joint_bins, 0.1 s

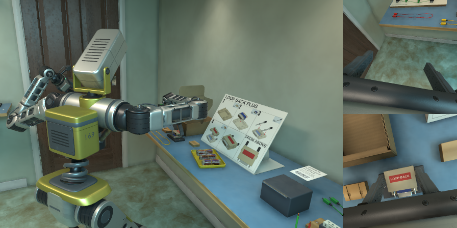R joints 90 28 -94 87 -109 88 95, 545 -151 43, 28 -19 -94, -58 -81 0, 63. L joints -20 59 75 135 -91 94 -18, 323 414 244, 80 -10 -59, -39 -83 -39, 110. Torso joints 322. Camera -662 -728 536, 85 44 -28, 47 -88 3

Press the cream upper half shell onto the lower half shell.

128 128 128 131 127 129 131 123 128 128 128 128 128 128 128 255 128
